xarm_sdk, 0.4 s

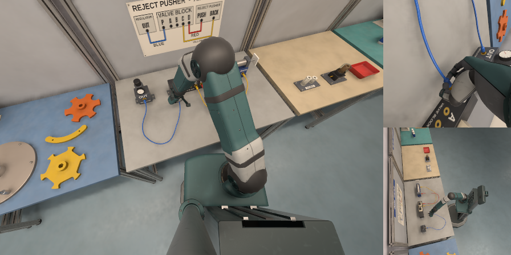R 550 251 911, 54 -37 -75, -6 88 -48, 2, tips 18 36 106, 19 59 108, 6 45 63. Base. Head 0 64. Camera 2 173 1628, 44 0 -90, 0 -100 0
arm.set_servo_cartesian([549.9, 251.5, 910.8, -147.8, 26.9, -160.2])
arm.set_gripper_position(14)
arm.move_thumb(18.2, 35.5, 105.6)
arm.move_index(18.7, 59.4, 107.5)
arm.move_middle(6.5, 44.9, 62.8)
base.move(0.0, 0.0, 0.0)
head.move(0.2, 64.0)

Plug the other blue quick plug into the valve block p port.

arm.set_servo_cartesian([586.5, 261.4, 900.5, -142.8, 21.8, -149.5])
arm.set_gripper_position(0)
arm.move_thumb(19.4, 48.6, 99.1)
arm.move_index(21.2, 45.8, 99.6)
arm.move_middle(6.5, 45.4, 62.2)
base.move(0.2, 0.0, 0.0)
